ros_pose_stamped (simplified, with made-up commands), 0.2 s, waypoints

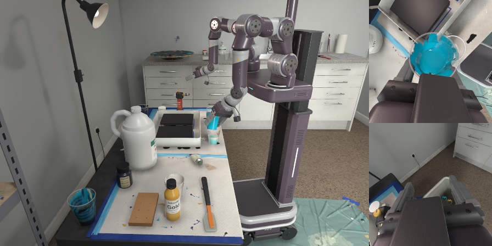R 358 -547 212, 57 -68 -46, -77 -64 0, 86. L 379 160 144, 43 -36 -83, -89 -32 -32, 63. Base. Camera 682 1255 648, -13 -90 -41, -99 15 -2
right_pose: {position: {x: 0.3582, y: -0.5473, z: 0.2124}, orientation: {x: 0.776, y: -0.361, z: 0.468, w: 0.220}}
right_gripper: {position: 0.0862}
left_pose: {position: {x: 0.3789, y: 0.1604, z: 0.1445}, orientation: {x: 0.758, y: -0.583, z: 0.293, w: 0.014}}
left_gripper: {position: 0.0634}
base: {forward: 0.0000, left: 0.0000, turn_left: 0.000}

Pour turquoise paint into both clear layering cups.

right_pose: {position: {x: 0.3585, y: -0.5474, z: 0.2129}, orientation: {x: 0.776, y: -0.361, z: 0.468, w: 0.221}}
left_pose: {position: {x: 0.3751, y: 0.1522, z: 0.1493}, orientation: {x: 0.761, y: -0.578, z: 0.294, w: 0.017}}
left_gripper: {position: 0.0619}
base: {forward: 0.0003, left: 0.0000, turn_left: 0.000}
